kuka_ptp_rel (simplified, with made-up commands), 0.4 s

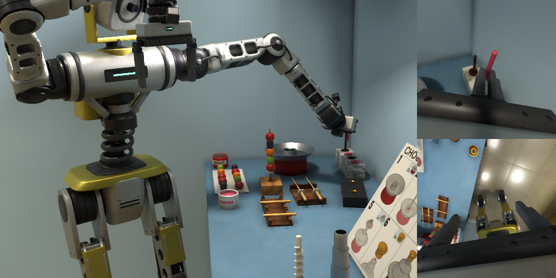R joints 124 15 -88 95 -56 97 -97, 342 1 458, 0 0 -100, 0 -100 0, 110. L joints 11 98 -74 70 42 -54 135, 94 841 160, -35 82 -45, 93 37 -3, 7. Torso joints 459. Base. Camera 1277 -470 586, -83 50 -25, 53 85 -5

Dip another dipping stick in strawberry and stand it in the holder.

L: PTP_REL {A1 -0.53, A2 -2.10, A3 -0.76, A4 -3.40, A5 -0.93, A6 1.47, A7 1.55}
L: GRIP(7.3)
